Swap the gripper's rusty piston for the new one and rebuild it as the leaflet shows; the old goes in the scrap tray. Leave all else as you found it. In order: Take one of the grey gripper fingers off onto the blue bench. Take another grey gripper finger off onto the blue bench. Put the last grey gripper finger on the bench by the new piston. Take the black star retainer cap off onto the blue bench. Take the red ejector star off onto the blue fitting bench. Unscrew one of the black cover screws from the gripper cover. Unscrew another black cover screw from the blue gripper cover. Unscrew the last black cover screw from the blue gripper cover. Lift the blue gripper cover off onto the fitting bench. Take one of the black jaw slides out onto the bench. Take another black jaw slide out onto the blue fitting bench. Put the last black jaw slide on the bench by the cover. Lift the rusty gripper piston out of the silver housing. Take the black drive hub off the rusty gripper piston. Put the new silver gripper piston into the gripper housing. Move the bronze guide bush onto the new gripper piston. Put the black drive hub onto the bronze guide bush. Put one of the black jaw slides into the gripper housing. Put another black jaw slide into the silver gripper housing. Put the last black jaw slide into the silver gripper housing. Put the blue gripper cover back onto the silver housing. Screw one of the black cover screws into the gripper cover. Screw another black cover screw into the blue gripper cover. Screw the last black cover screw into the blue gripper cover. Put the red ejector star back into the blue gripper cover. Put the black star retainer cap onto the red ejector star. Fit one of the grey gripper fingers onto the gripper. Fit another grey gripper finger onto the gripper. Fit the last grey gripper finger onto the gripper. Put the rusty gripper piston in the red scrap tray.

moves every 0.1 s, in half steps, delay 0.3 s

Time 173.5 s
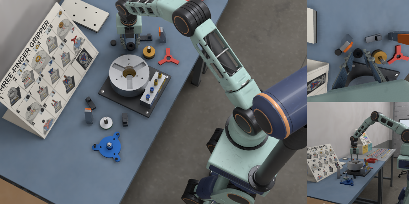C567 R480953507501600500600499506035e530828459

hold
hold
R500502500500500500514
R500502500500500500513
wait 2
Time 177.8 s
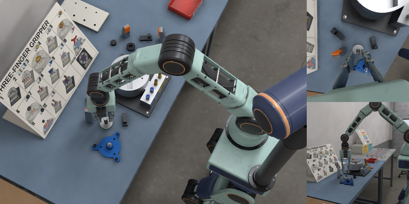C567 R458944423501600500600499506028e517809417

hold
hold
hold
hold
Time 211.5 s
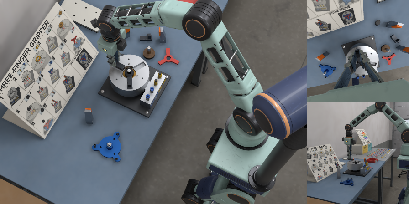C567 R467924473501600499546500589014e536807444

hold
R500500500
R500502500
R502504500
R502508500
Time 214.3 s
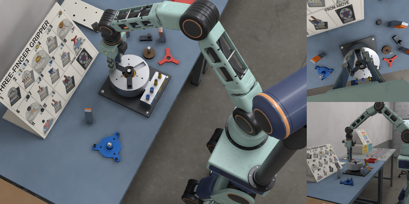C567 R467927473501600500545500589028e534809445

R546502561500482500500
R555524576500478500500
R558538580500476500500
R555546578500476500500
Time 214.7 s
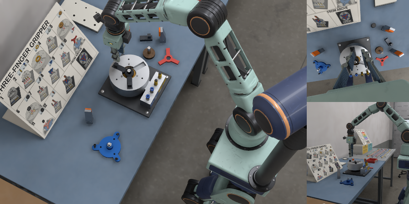C567 R472920480501600500537500593028e539806445

R557552576500474500500
R555554576500474500500
R553554573500476500500
R551556569502478500500e527544548
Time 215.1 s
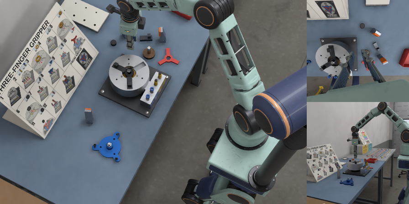C567 R484928496501600499519501598028e545810454

R544550561502480500500
R533538548502484500500
R520524529502490500500
R509512511
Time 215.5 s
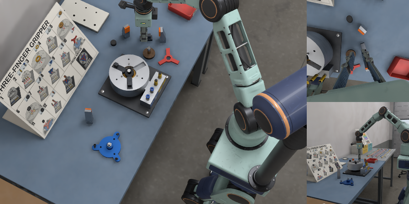C567 R495940512501600499501501600028e550819465

hold
R500500500500500500500
hold
hold
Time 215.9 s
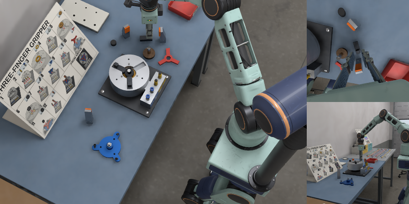C567 R499945517501600500495500600028e552824470

R500508500
R500516500
R500526500
R498528500
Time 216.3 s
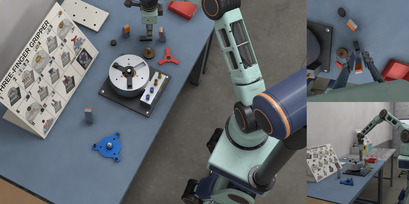C567 R499945517501600499495501600028e552824470

R498524500
R500516500
R500508500
hold
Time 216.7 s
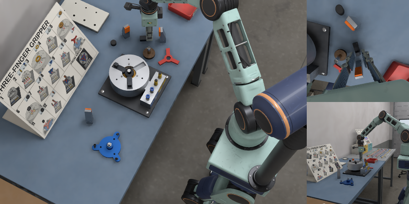C567 R499950517501600499495501600028e551827471

R500500500
R500500500500498500472
hold
R500500500500500500500
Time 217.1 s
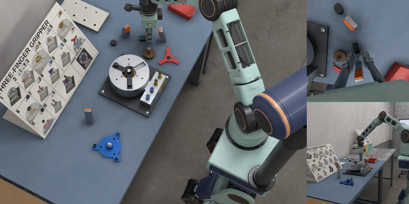C567 R499952517501600499495501600028e551828472

hold
hold
hold
hold
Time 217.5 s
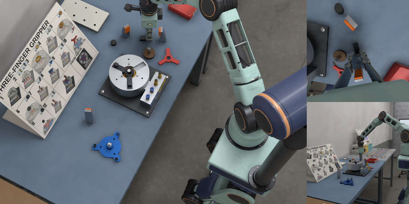C567 R499952517501600499494501600014e551828472

hold
R500480498500496500500
R499458492500492500500
R497432478500486500500
R493420458500478500500
R490416439500474500500
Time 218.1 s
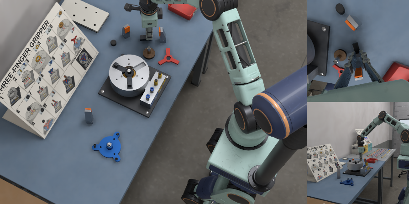C567 R499949517501600500492500600014e551827471

R487424425498474500500
R484436415498472500500
R484446411498472498500
R483454403498474498500
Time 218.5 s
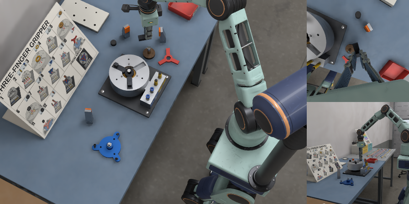C567 R497933507500600500476500597014e555815464

R483466401498474500500
R486488413500476500500e504474472
R487508433498482500500e497490488
R491524460498488500500e490504501
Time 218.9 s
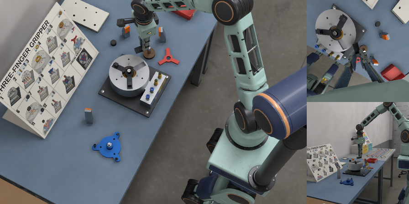C567 R494922487500600500457500590014e557803453

R497530482498492500500
R500520496
hold
hold
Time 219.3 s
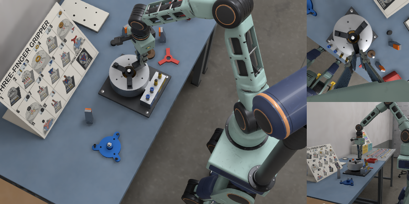C567 R492924474500600500446500584014e556799449

hold
R500500500
R500502500
R500504500
R500506500
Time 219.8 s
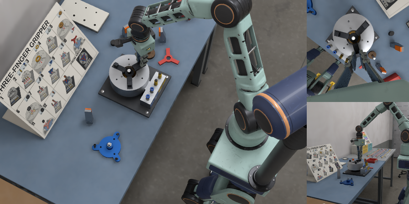C567 R492926474500600499445501584014e556801450

R500508500
R500510500
R500510502
R500512502
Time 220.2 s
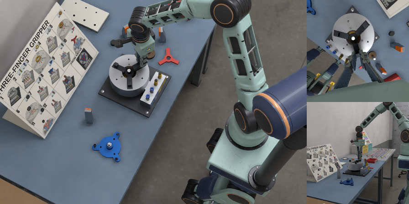C567 R492927474500600499445501584014e555801450

R500510502
R498510500
R498508500
hold
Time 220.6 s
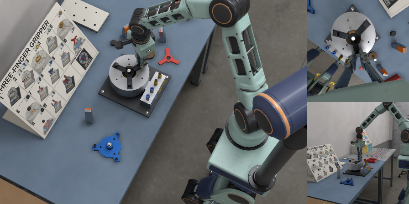C567 R492929474500600499445501584014e555802451

R500502502
hold
hold
R500500500
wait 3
R500500500500500500514
hold
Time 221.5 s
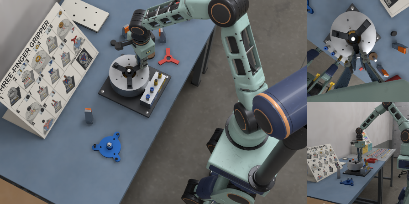C567 R492931474500600499445501584014e554803452

hold
R500500500
R500494500
R500478502
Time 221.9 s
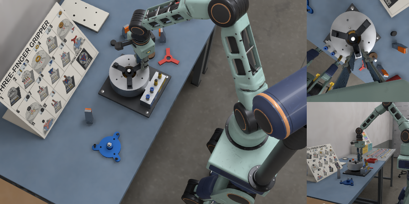C567 R492931474500600500445501584028e554803452

R498462498500498500500
R495458488500496500500
R488462469500492500512
R476474441500488500500
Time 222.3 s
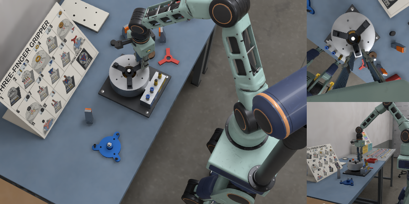C567 R492927474500600500445500584028e555802451

R466488420500484500500
R462500406500482498500
R459506405500482498500
R459512401500482500500
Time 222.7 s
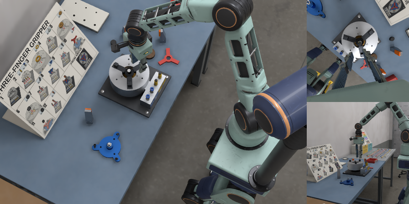C567 R488920465500600500439500580039e556797446

R459516401498482500500
R459520403498482500500
R460524407500482502500e455516487
R461526404500480502500
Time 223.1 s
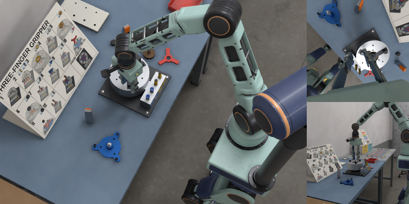C567 R479922444501600500429500570040e549797440

R461528404498480500500
R460534407498482500500
R462538410500482500500
R464544416500482502500
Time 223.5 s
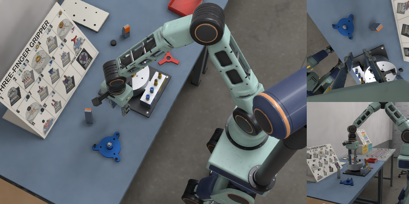C567 R471927423501600500420500560040e538800436

R471544430500484502500
R481542453498488502500
R490532477498492502500
R497516492
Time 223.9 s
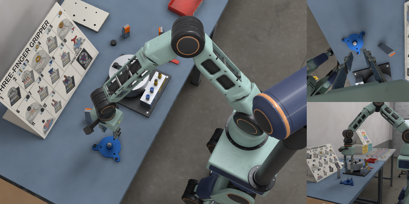C567 R463936404501600500412501548040e525807430

hold
R500500500500500500500
hold
hold
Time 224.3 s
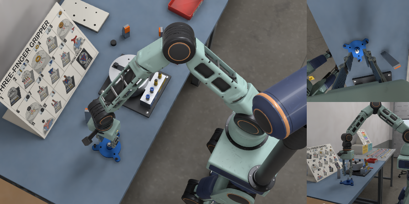C567 R461942399500600500410500544040e519811427

R504510498
R504524498
R504540498
R500548500
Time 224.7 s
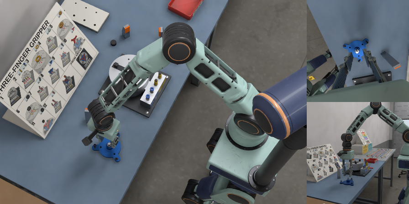C567 R461942400500600500410500544040e519811427

R500540500
R500528500
R502514500
hold
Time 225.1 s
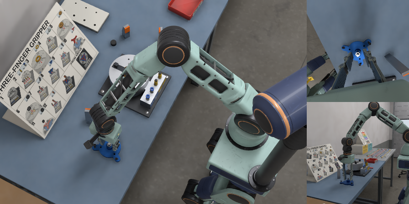C567 R462951399501600500410501544040e516815427

hold
R498498500500500500460
hold
R500500500
hold
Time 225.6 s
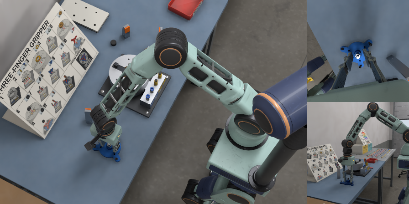C567 R462953399501600500410501544040e514817426

hold
hold
hold
hold
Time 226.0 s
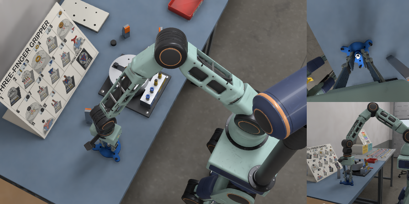C567 R462953399501600500410501544026e514817427

hold
hold
R500482502
R500462504500498500500
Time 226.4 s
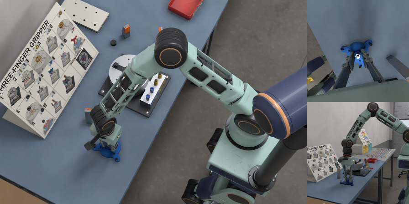C567 R462953399501600500410501544026e514817426

R503440516500492500500
R510426533500486500500
R516424553500484500500e559462538
R519432567500484500500
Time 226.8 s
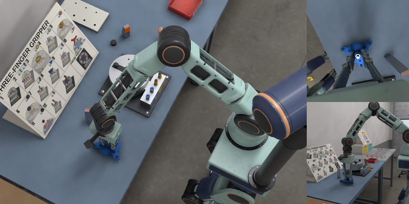C567 R462948400501600500410501543026e516815427

R519440577500482498500
R522444581500482498500
R524450583500482500500
R526454586500482500500
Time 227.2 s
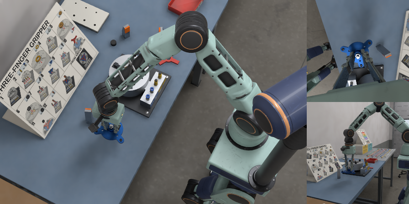C567 R465932412500600500405500531026e528807434

R526458588500482498500
R524462593500482498500
R524468593500482500500
R524474593502484500500
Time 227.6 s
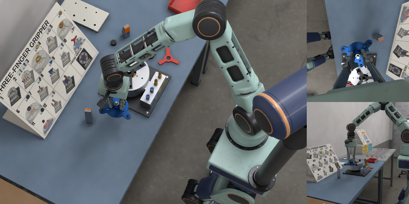C567 R470922430500600500402500518026e540802441

R526484594502484500500e537510536
R524496593500482500500
R521516577500484500500
R516530557502488500500
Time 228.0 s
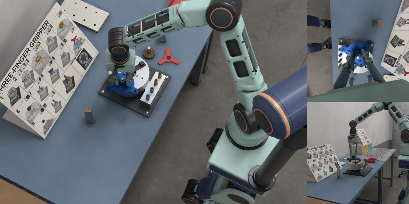C567 R475915451500600500400500505026e550801447

R508536530502492500500
R503534512
R500520502502498500500
hold
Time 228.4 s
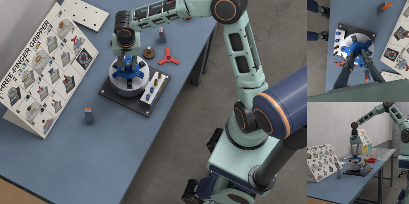C567 R480919466500600499400500494026e555805455

R500498498
hold
R500500500
hold
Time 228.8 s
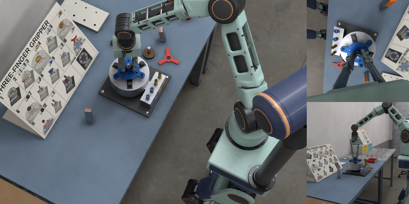C567 R480923466500600500400500493026e554807457

R500500500
R502502500
R502506500
R500510500
R500510500
R500510500
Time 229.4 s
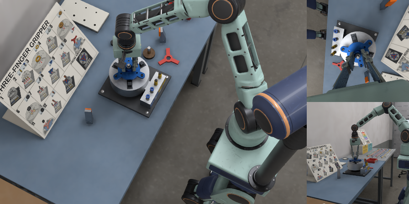C567 R480924466500600500400500493026e554807457

R502510500
R500510500
R500510500
R500510500
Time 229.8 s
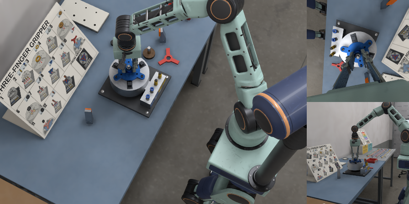C567 R480926466500600500400500493026e553808458

hold
hold
hold
R500502500500500500515
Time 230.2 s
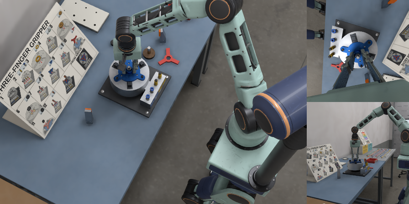C567 R480928466500600500400500493026e552809458

hold
hold
hold
R500496500
R500480500
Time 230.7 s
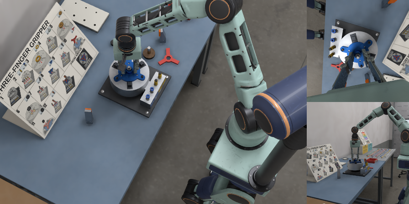C567 R480928466500600500400500493038e552809458

R500462500
R500452500
R498450498498498500500
R483462489498490500500
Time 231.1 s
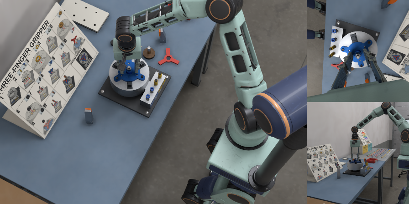C567 R480927466500600500400500493041e553808458

R467476480500484500484
R452496471500480498500
R448516469500476500500
R462542477500476500500
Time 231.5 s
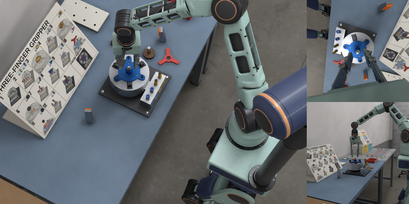C567 R479917465500600500401500490041e555805455

R479556487500480500500
R492550495500488502500
R498534498500490502500
R500516500500462502500e503520520
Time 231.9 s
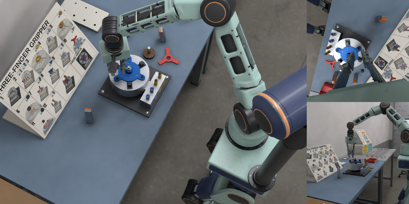C567 R469920459501600500404501473025e547810456

R500506500500428500500
R502500500500412500500
R500498500500414500500
R500500500500446500500
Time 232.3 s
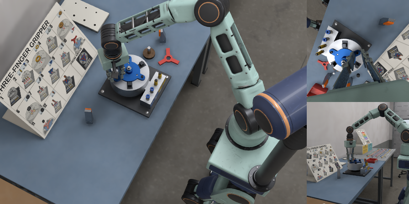C567 R468928459500600500410500457025e544815459

R500502502500480500500
R500500500
hold
R500500500500500500475
